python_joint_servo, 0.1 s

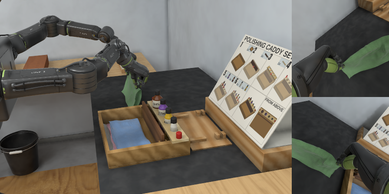R joints 86 -2 -83 63 55 -71 72, 597 125 116, -4 21 -98, 100 1 -4, 0, tips 15 38 126, 17 51 126, 7 45 63, -10 43 56, -22 42 51. L joints 107 56 -113 88 -99 51 -140, 590 328 117, -4 -6 -100, -100 -4 4, 0, tips 15 -39 125, 16 -53 126, 6 -45 63, -10 -43 56, -22 -42 51. Torso joints 369. Base. Camera 371 -1125 591, 19 90 -39, 97 -22 -5
right.servo_j([1.500, -0.032, -1.441, 1.107, 0.964, -1.235, 1.253])
right.gripper.move(0.000)
right.move_thumb(0.015, 0.038, 0.126)
right.move_index(0.017, 0.051, 0.126)
right.move_middle(0.007, 0.045, 0.063)
right.move_ring(-0.010, 0.043, 0.056)
right.move_little(-0.022, 0.042, 0.051)
left.servo_j([1.873, 0.979, -1.980, 1.533, -1.734, 0.893, -2.437])
left.gripper.move(0.000)
left.move_thumb(0.015, -0.039, 0.125)
left.move_index(0.016, -0.053, 0.126)
left.move_middle(0.006, -0.045, 0.063)
left.move_ring(-0.010, -0.043, 0.056)
left.move_little(-0.022, -0.042, 0.051)
torso.move(0.369)
base.move(0.000, 0.000, 0.000)

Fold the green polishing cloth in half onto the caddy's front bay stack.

right.servo_j([1.525, -0.016, -1.431, 1.179, 0.967, -1.290, 1.288])
right.move_thumb(0.015, 0.055, 0.120)
right.move_index(0.019, 0.037, 0.120)
right.move_ring(-0.010, 0.044, 0.056)
right.move_little(-0.021, 0.042, 0.050)
left.servo_j([1.905, 1.016, -1.963, 1.597, -1.752, 0.936, -2.416])
left.move_thumb(0.016, -0.054, 0.120)
left.move_index(0.019, -0.039, 0.121)
torso.move(0.370)
